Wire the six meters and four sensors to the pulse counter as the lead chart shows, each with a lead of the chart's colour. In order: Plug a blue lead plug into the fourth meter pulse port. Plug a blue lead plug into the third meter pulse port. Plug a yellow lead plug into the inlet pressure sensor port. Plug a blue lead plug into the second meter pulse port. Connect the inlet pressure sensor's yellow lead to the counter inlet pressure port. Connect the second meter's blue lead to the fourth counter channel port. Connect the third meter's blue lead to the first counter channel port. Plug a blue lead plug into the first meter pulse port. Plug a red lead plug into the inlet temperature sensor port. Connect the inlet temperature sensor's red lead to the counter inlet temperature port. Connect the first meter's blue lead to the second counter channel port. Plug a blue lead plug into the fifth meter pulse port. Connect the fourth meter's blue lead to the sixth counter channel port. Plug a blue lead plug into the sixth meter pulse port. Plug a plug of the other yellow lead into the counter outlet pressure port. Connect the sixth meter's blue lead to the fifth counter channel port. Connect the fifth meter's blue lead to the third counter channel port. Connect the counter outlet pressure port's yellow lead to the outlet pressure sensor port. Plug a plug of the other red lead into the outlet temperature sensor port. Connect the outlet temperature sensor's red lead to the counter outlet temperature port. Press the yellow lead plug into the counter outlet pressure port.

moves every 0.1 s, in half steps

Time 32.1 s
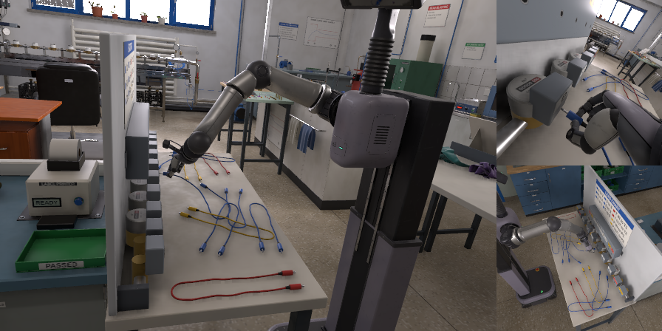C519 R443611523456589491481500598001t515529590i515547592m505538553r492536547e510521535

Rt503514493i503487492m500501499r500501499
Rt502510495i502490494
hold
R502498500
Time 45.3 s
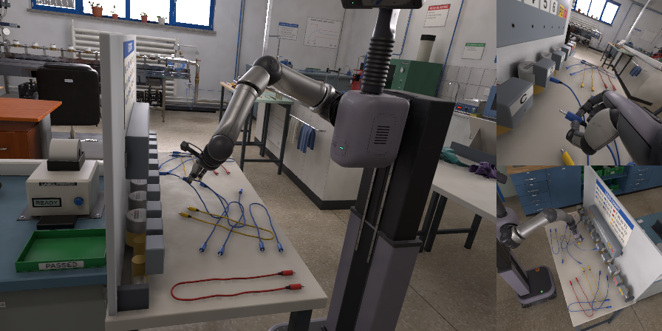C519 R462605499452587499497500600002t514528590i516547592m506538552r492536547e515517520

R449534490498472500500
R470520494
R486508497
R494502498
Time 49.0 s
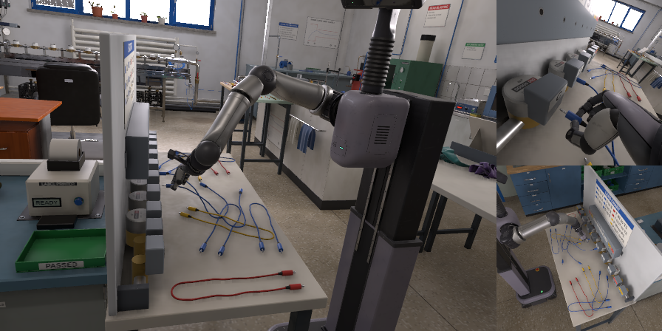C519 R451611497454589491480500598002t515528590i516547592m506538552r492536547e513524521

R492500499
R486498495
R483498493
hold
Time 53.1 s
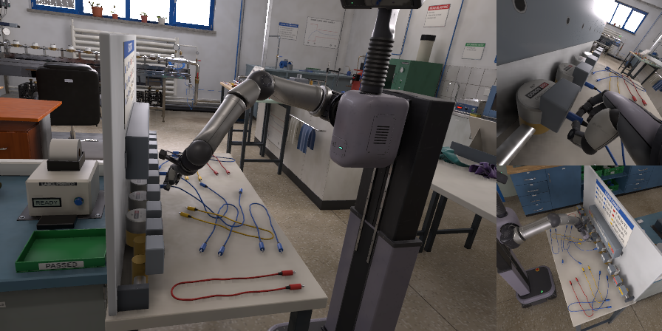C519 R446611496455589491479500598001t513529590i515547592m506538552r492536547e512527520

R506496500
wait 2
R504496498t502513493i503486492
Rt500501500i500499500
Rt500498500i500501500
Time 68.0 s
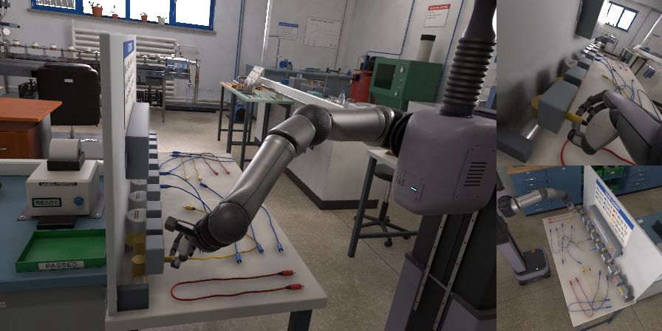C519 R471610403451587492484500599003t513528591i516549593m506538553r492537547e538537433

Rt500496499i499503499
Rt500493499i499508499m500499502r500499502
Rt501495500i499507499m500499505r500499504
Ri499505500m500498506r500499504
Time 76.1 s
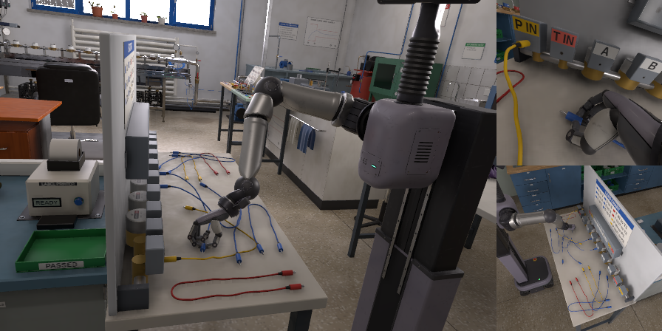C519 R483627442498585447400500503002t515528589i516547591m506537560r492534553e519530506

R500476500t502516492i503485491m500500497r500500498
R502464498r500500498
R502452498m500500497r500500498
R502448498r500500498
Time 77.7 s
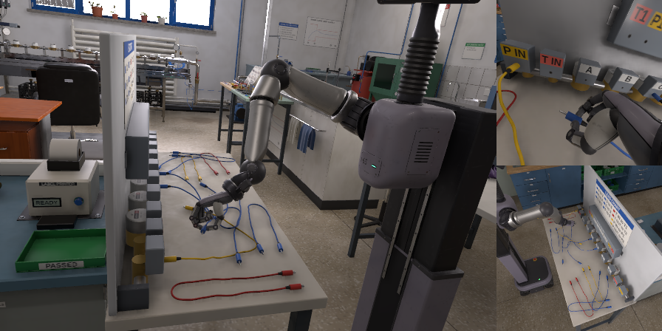C519 R483614443490585448402500519002t515528590i516547592m506538552r492536547e522517504

R501494544502546500500e504490494
R500494554502548500500e502492504
R500492558502548500500
R498492560502546500500
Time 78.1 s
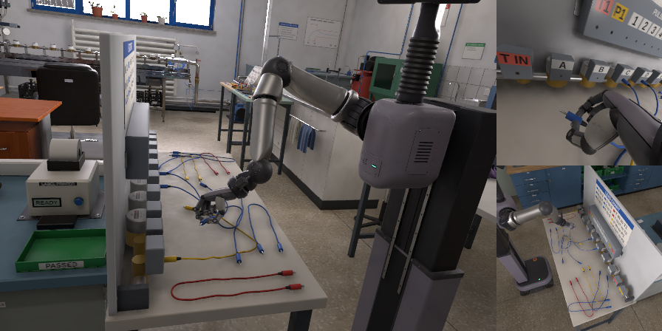C519 R482613453476585454411500546002t514528590i516547592m506538552r492536547e522516504

R498492560502546500500
R498492560502546498500
R498492560502546498500
R498492558504546498500
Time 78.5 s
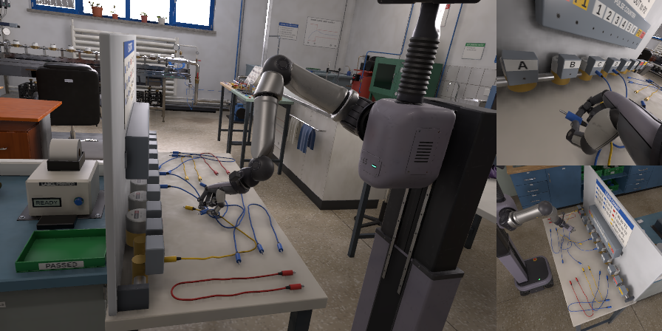C519 R481612464465586463428501570002t514528590i516547592m506538552r492536547e523515506

R494492557504548500500
R481492545502548500500t503516491i503485490r500501500
R466494532502546500500
R447496514502546498500
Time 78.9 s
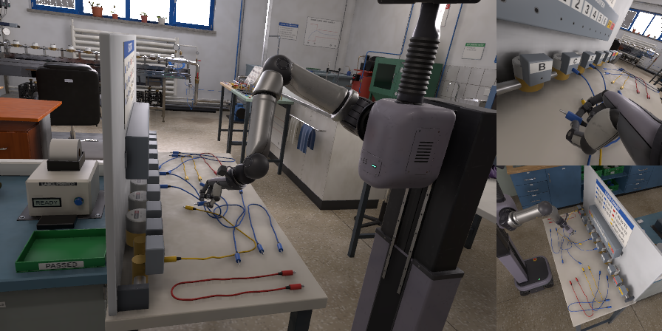C519 R478611474456587476451500587002t515528590i516547592m506538552r492536547e523515506

R434496497502546498500
R429498485500544498500
R432498479500540500500
R451498483500526500500
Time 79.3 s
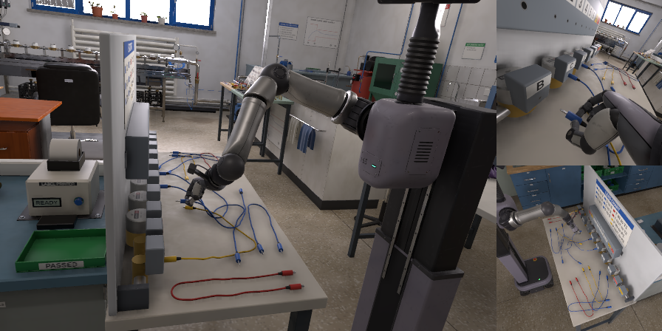C519 R465611473453587489477500597002t515528590i515547592m506538552r492537547e521522499

R471498490500514500500
R488496495
hold
hold
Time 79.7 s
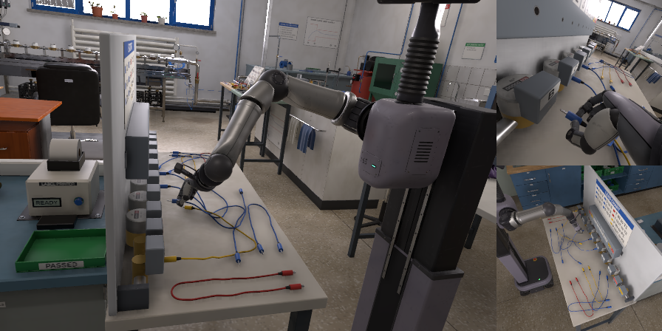C519 R461611471452587492483500599002t515528590i515547592m506538552r492537547e520524496

hold
R492500497502494496500
R480500495502492494500
R475500492502492494500
R477500492
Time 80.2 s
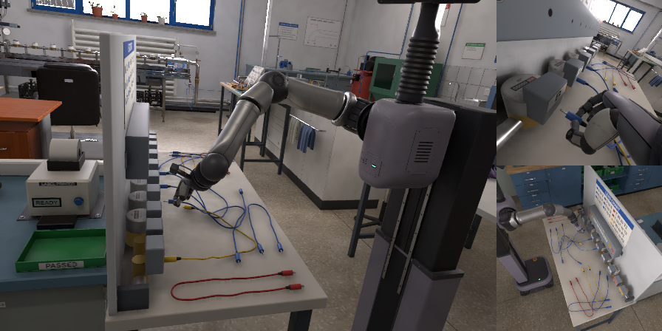C519 R458611471455589491480500598002t515528590i515547592m506538552r492537547e520526496

R479498491
R481498493
hold
R492498497
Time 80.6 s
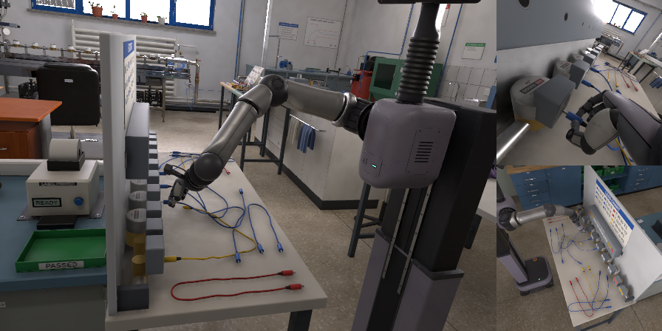C519 R455611470456589491479500598002t515528590i515547592m506538552r492537547e520528495

hold
hold
hold
R496496496t503519488i504482487
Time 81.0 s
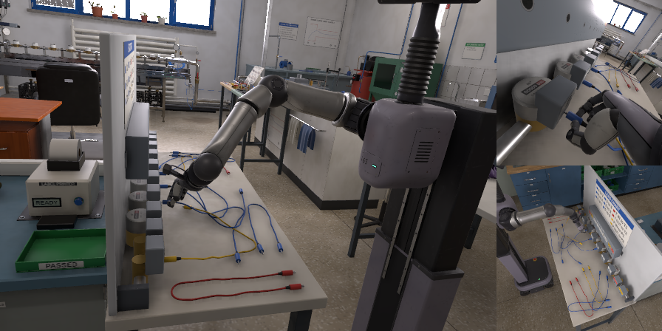C519 R455611470456589491479500598002t515528590i515547592m506538552r492537547e519528495

R491496493t504522485i505480484
R485496491
R483496489t504522485i505479483
R479496489
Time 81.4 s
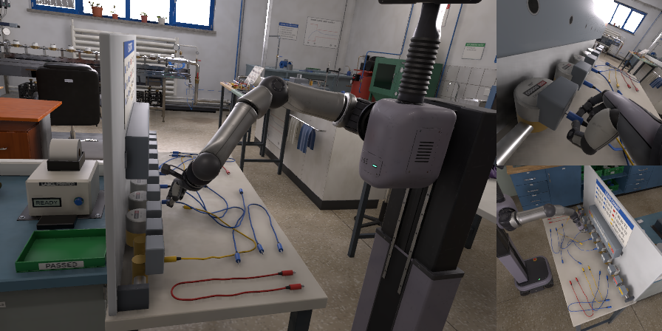C519 R454611469456589491479500598001t514529589i515547592m506538552r492537547e519529494

R477496490
R477498490
R483498489
hold
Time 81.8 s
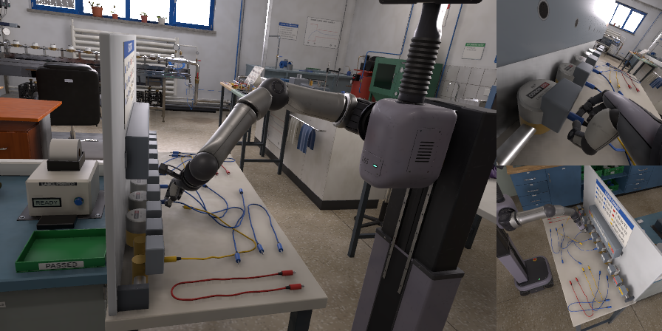C519 R452611469456589491479500598001t513529589i515548592m506538552r492537547e519530493

hold
R492498495
R498496498
R502498500
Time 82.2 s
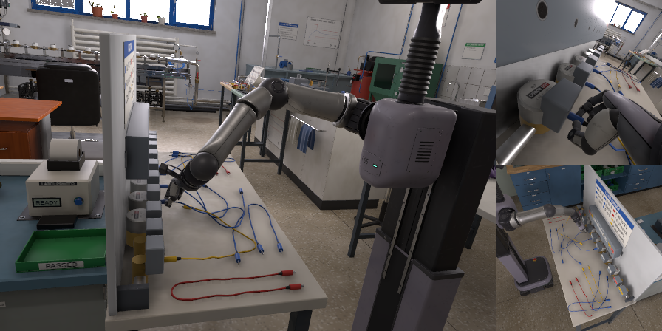C519 R452611469456589491479500598001t513529589i515548592m506538552r492537547e519530493

R504498502
R504496500
hold
hold
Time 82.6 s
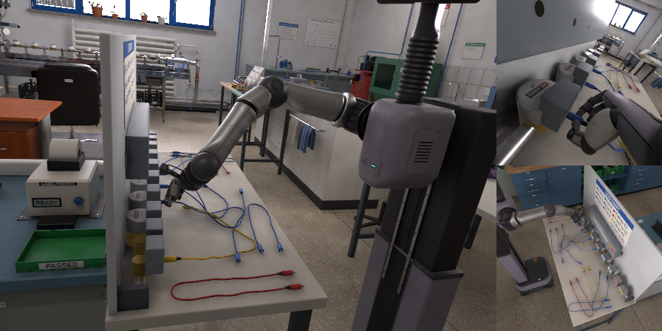C519 R453611469456589491479500598001t514529590i515547592m506538552r492537547e519529494

Rt503517490i504482488
Rt501506497i501493497
R504498500t500499500i500501500
Rt500498500i500502500
Rt500497500i500503500
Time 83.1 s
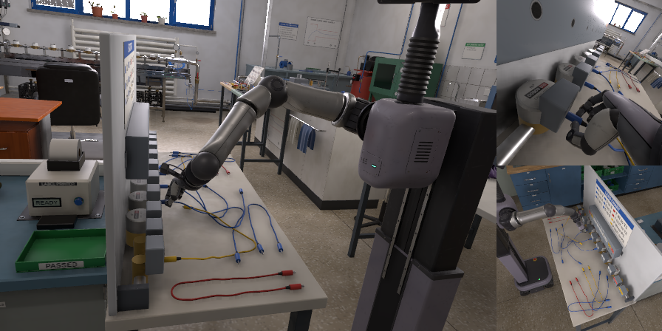C519 R453611469455589491479500598004t514527590i515549592m506538552r492537547e519529494

Rt500496499i499504499
Rt500492500i499509499m500499504r500498504
Rt500496500i499507499m500499505r500497505
Rr500498505
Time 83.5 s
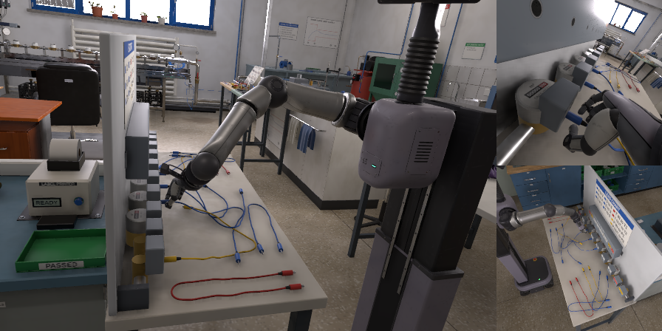C519 R453611470456589491479500598014t514521590i514557591m506537556r492534551e519529494

Ri500501500m499500505r500499505
Rm499500505
R502496500
R502494500i500499500r500500501
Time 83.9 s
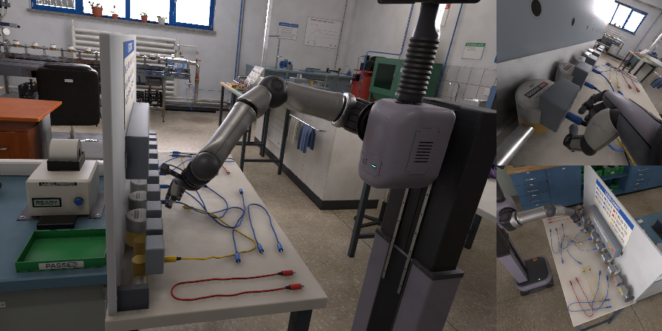C519 R453611470456589491479500598013t514522590i514557591m505537561r492534555e519529494

R504486500m500500501r500500501
R510474501500502500500
R520450503500508500500
R534432506500518498500
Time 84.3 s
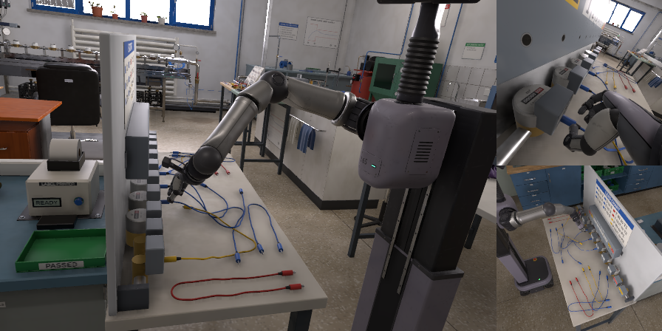C519 R455605470455589492482500598013t514522590i514557591m505537562r492534556e520525496

R553436508500528498500
R569458509500538498500
R585492512500544496500
R595518513502546496500
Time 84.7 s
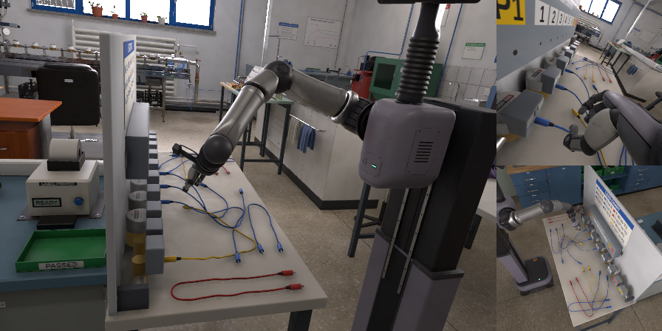C519 R467599472456590501505501600013t514522590i514557591m505536562r492534556e522518497

R601534515502548496500
R603538515500548496500
R599538513500548496500
R591536512500546496500
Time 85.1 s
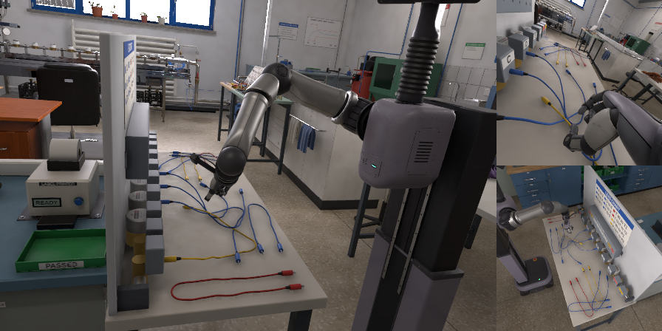C519 R483605475459591512530500595013t514522590i514557591m505536562r492534556e521520497

R571536509500544496500
R549534507500540496500
R524528502500528498500
R512522499
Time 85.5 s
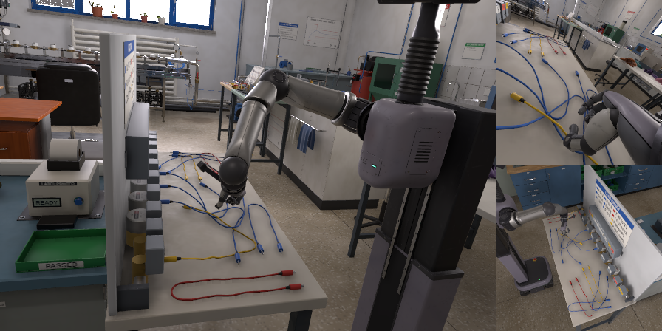C519 R493612477465591522553500585013t514522590i514557591m505536562r492534556e520524496

hold
hold
R502500500
hold
hold
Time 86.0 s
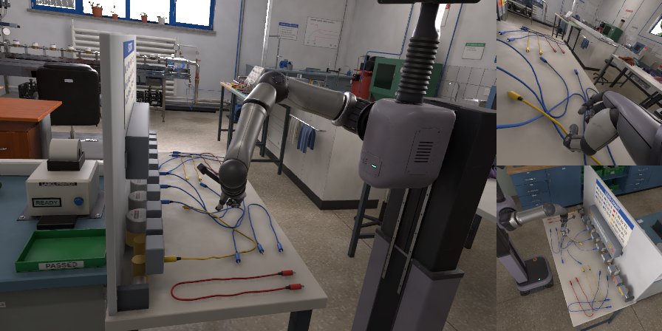C519 R493613477466591522553500585013t514522590i514557591m505536562r492534556e520526496

R490510507
R481524511
R473536516
R473540516
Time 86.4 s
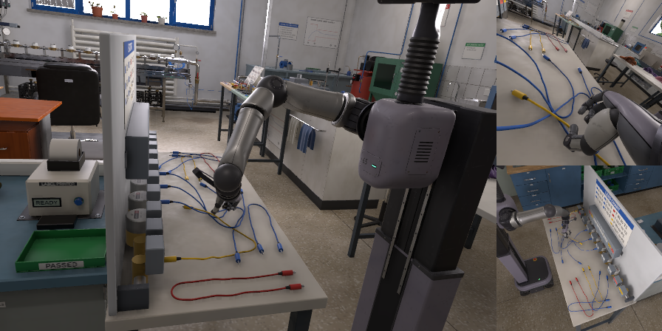C519 R490618479466591522553500585013t514522590i514557591m505536562r492534556e519529496

R479538514
R487534509
R494522504
hold
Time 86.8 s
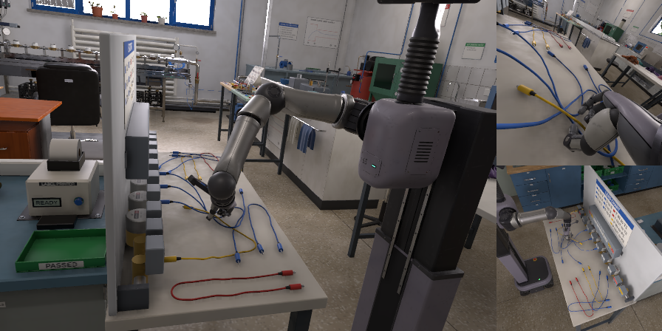C519 R487623481466591522553500585013t514522590i514557591m505536562r492534556e519534495

hold
Rt500504500i500496500
hold
Rt501504500i501495500
Rt501503500i501495500
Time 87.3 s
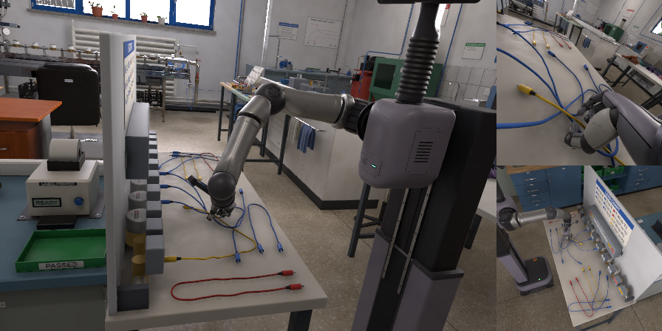C519 R487623481466591522553500585008t514525590i515553591m505536562r492534556e519534495

Ri500495500
Rt500502500i500495500
Rt500502500i501495500
Rt500502500i501495500
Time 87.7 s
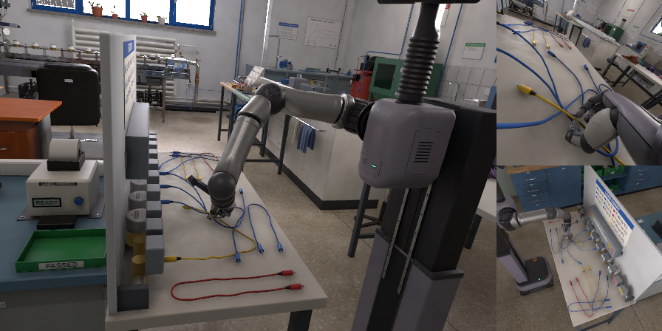C519 R487623481466591522553500585002t515528590i515548592m505536562r492534556e519534495

Rt500503500i501495500
Rt500504500i500496500
Ri500495499
Rt500504500
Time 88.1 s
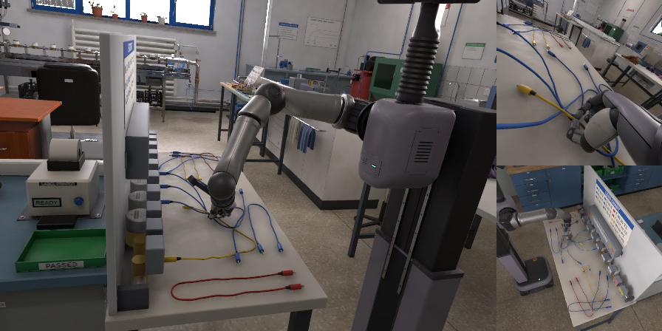C519 R487623481466591522553500585000t515530591i516544592m505537562r492534556e519534495

Rt500505500i501495498
Ri501498498
Rt500504498i501495497r500500499
Rt501508495i502491494m500500498r500500498
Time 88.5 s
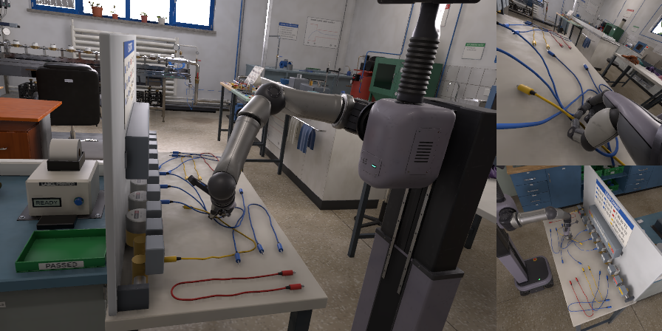C519 R487623481466591522553500585000t515532592i516544593m505537562r492534555e519534495

Rt501511493i502488491m500500497
Ri503488492r500500497
Rm500500497
Rr500500498
Rm500500497r500500498
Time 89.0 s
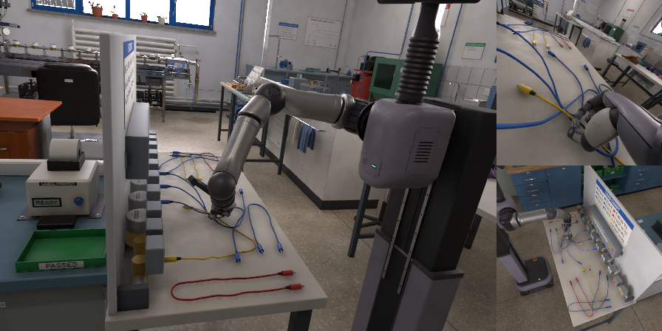C519 R487623481466591522553500585000t515532591i516543592m505537557r492534551e519534495

Rr500500498
Rm500500497r500500498
R502496498r500500498
R502494498m500500498r500501498
R503494490m500501498
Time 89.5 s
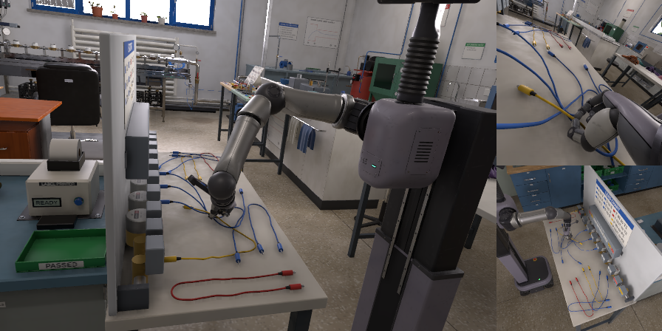C519 R487623480466591522553500585000t515532591i516543592m505537554r492534549e519534495

R505496480
R505494462r500501499
R506490445500502500500
R509488427
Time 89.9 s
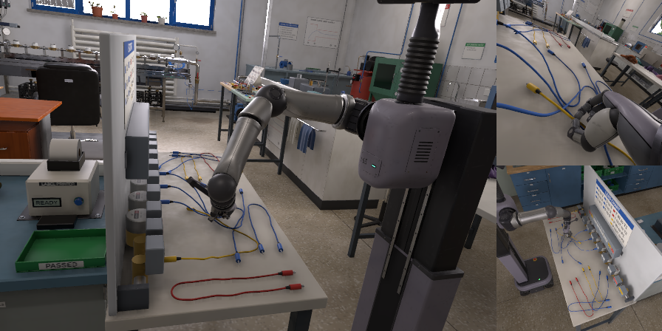C519 R487622475466591522553500585000t515532591i516543592m505538553r492535548e519535491

R510488415r500501499
R510494407
R509498403
R511508405
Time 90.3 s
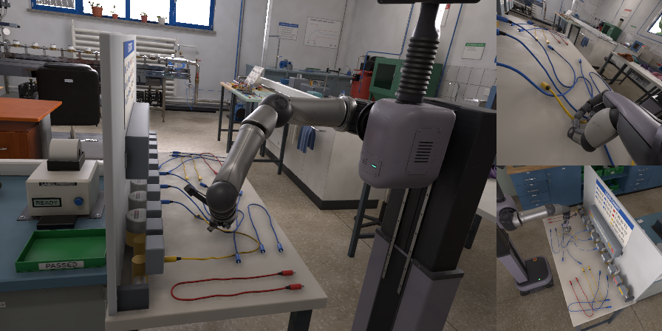C519 R489621457466591522554500584000t515532591i516543592m505538553r492536547e522539480

R510514409
R510518417
R509520427
R506518445
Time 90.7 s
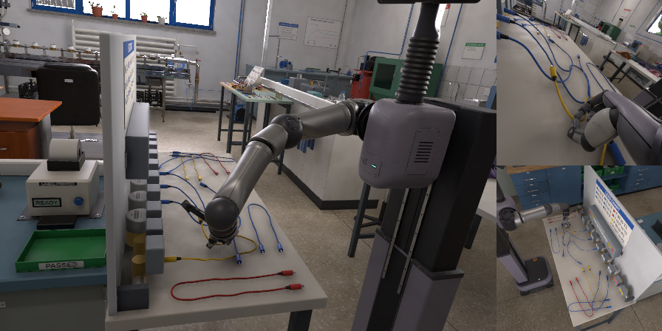C519 R490625443466591522554500584000t515532591i516543592m505538553r492536547e529550466

R505512464t501510494i502489492
R503506480t501506496i502495495m500500502r500499502
Rt500497498i500505498m500497504r500499504
Rt499491500i498513499m500500507r500497506
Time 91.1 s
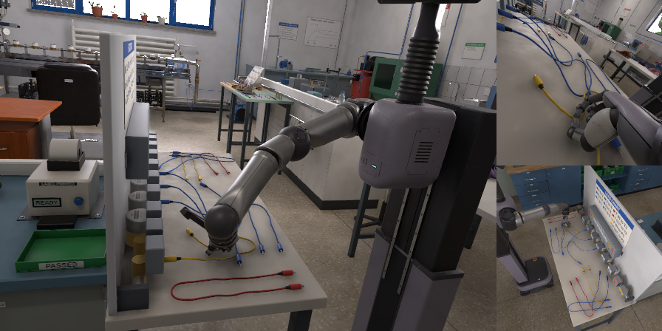C519 R490626439466591522554500584000t515531590i518545591m505536556r492535549e534556461

Rt498489501i496514500m500500505r500498506
Rm500501505r500499505
Rt500497500i499504500
Rm500500503
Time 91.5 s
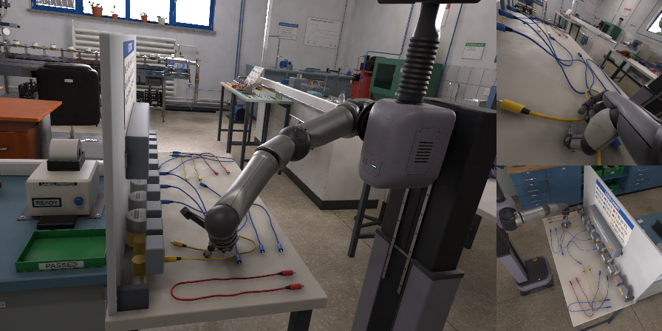C519 R490626439466591522554500584013t514521591i514557591m505537561r492534555e534556461

hold
R502496500
R502492500
R502486500
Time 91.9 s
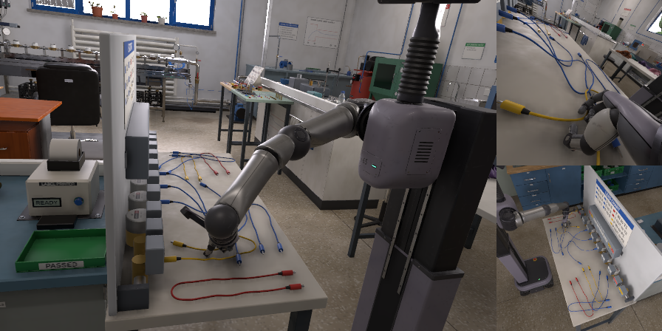C519 R490625439466591522554500584013t514522591i514557591m505537563r492534555e534555461

R502478502
R502472502
R502466504500502500500
R503456516502506502500
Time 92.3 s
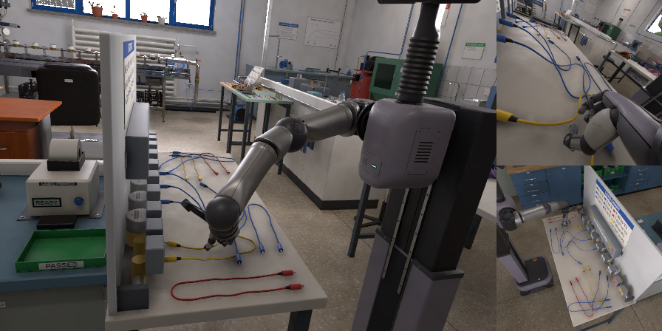C519 R490620439466591522554500584013t514522591i515557591m505537563r492534555e532550463

R502448534504512506500
R505458568507520510500
R506474592509524513500
R506492590511526513500
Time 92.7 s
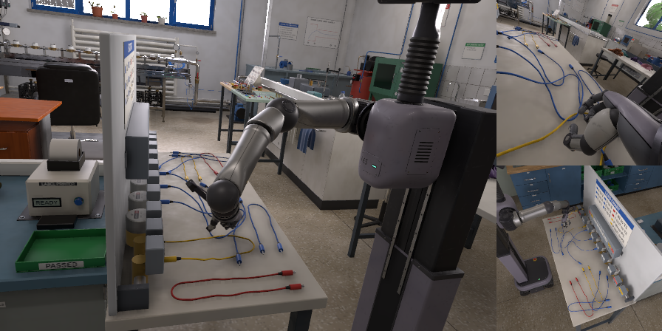C519 R491614452463588530564500577013t514522591i515557591m505537563r492534555e525540472

R505502572511524511500
R505510540
R503512516
hold
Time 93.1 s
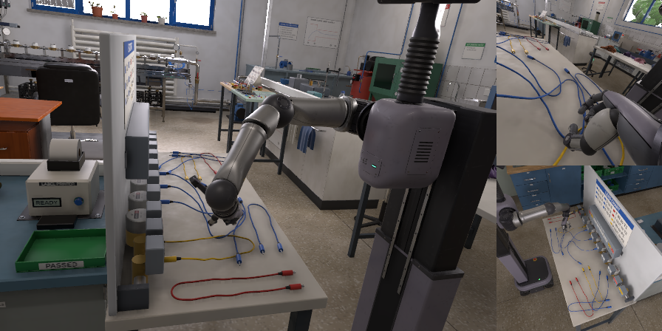C519 R491616459463585537570500571013t514522591i515557591m505537563r492534555e523539477

hold
R502500500
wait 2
R502498500502494502500
R502498500502484502500
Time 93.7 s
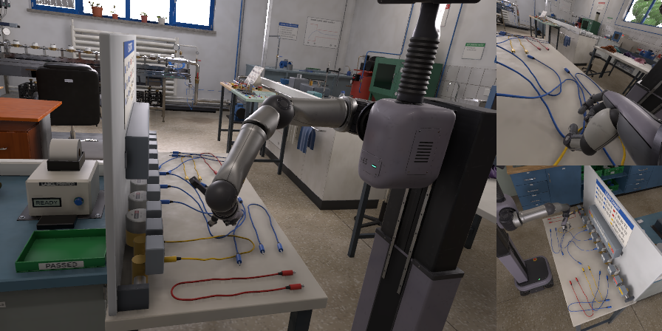C519 R491616459462585537569500572013t514522591i515557591m505537563r492534555e523539477

R500498496502472502500
R496496494502462504500
R491494489502458504500
R487494485502456504500
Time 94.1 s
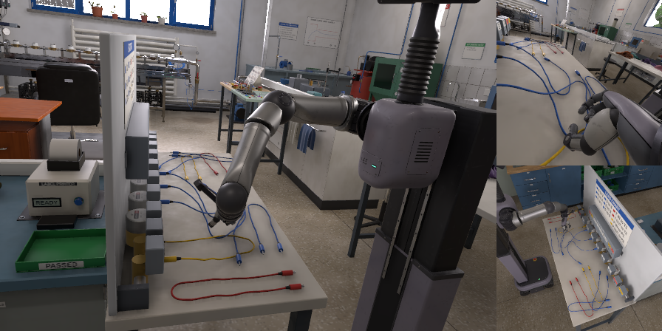C519 R490616458454584529553500585013t514522591i515557591m505537563r492534555e523536477

R483492481502454504500
R481492481502454504500
R481492481502454506500
R477492482500454506500
